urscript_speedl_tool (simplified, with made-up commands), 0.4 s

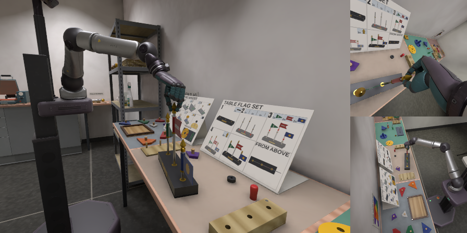R -2 90 627, -3 99 -10, 89 -2 -45, 3, tips 16 33 124, 17 57 125, 7 45 63, -10 42 56, -22 42 51. Base. Camera 353, 0 19 98, 100 0 0

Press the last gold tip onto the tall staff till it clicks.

speedl(in_tool([0.001, 0.000, 0.013, 0.00, 0.00, 0.00]), a=5)
rq_move(255)
set_thumb([0.006, 0.054, -0.032])
set_index([0.012, -0.051, -0.038])
set_middle([0.000, 0.000, 0.003])
set_ring([0.000, 0.000, 0.000])
set_little([0.000, 0.000, 0.000])
set_base([0.000, 0.000, 0.000])
